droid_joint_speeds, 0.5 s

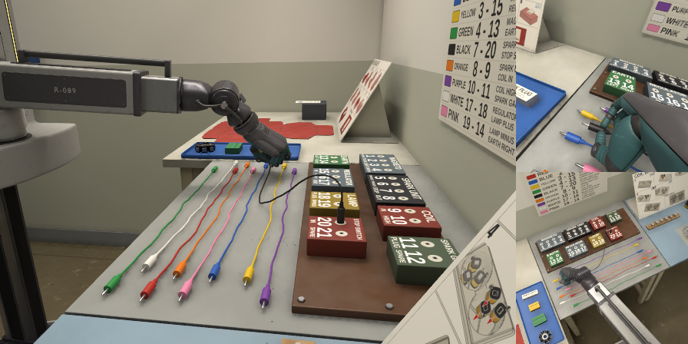R joints -15 85 62 15 -49 17, 661 239 21, -10 40 -91, 99 3 -10, 0, tips 18 37 104, 19 58 104, 7 33 73, -8 29 68, -17 31 59. Torso joints 609. Base. Camera 829 -736 314, -20 93 -30, 98 20 -2

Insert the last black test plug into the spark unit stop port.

[0.00, 0.00, 0.003, 0.00, 0.00, 0.00, 1.00, 0.000, 0.000, 0.000, 0.000, 0.000, 0.000, 0.000, 0.000, 0.000, 0.000, 0.000, 0.000, 0.000, 0.000, 0.000, 0.000, 0.051, 0.000, 0.000]
